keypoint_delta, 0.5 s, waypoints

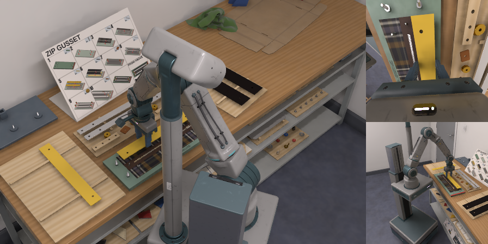R -139 1324 1184, -1 100 1, -66 -1 75, 43. Base. Camera 1379, 0 72 69, 100 0 0

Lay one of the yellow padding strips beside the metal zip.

R499503500497501506504501496 B500500500
